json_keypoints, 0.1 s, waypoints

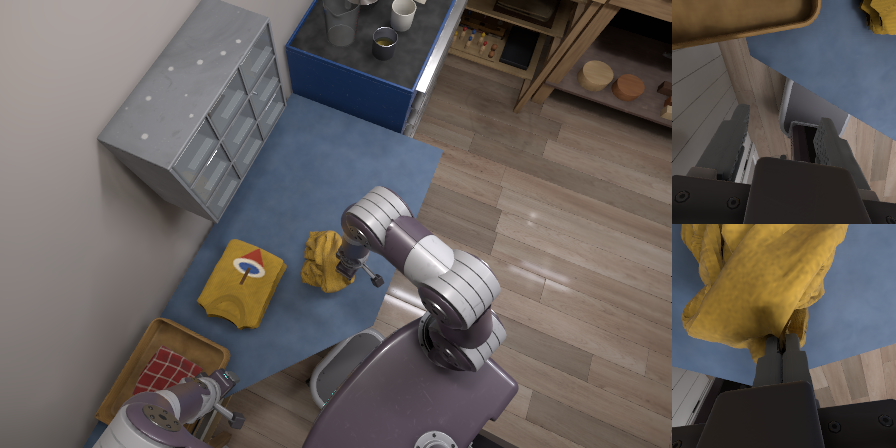R 339 -200 885, 1 0 -100, 17 -99 0, 5. L 342 252 972, 0 0 -100, 0 -100 0, 62. Base. Camera 205 1 1957, 23 -23 -94, -71 -70 0
{"right": {"points": [337.7, -199.5, 1004.6, 336.4, -187.1, 884.6, 340.8, -212.2, 884.6]}, "left": {"points": [342.4, 251.7, 1091.8, 342.1, 210.8, 971.8, 342.1, 292.5, 971.8]}, "base": [0.0, 0.0, 0.000]}

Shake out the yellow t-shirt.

{"right": {"points": [343.1, -194.3, 1041.6, 341.5, -181.3, 921.6, 346.1, -207.5, 921.6]}, "left": {"points": [342.5, 252.4, 1090.9, 342.4, 211.3, 971.0, 341.8, 293.1, 970.8]}, "base": [0.1, 0.0, 0.000]}
